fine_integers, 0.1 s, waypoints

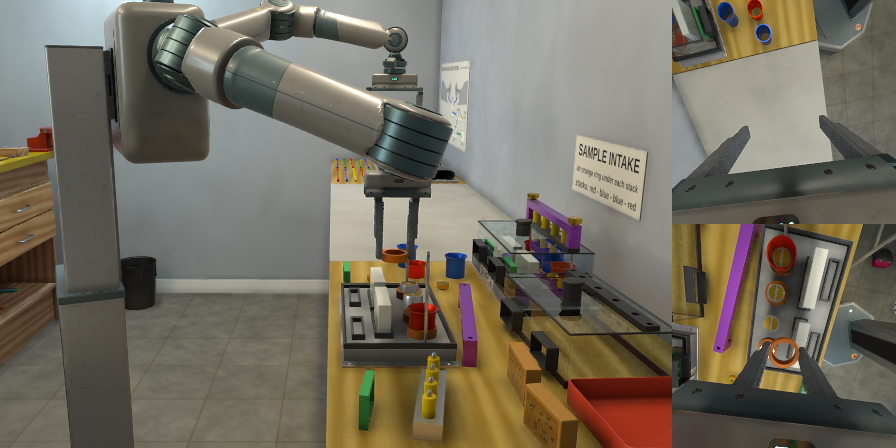R 457 -275 135, -1 0 -100, -93 36 1, 53. L 749 275 327, 0 0 -100, -89 46 0, 128. Base. Camera -164 -1388 483, 39 89 -22, 92 -40 0
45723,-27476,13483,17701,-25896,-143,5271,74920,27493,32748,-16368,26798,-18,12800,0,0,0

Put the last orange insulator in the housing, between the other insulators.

47447,-31589,10742,18232,-25583,8,4271,74942,27490,32732,-16233,26911,-24,12800,43,-60,6
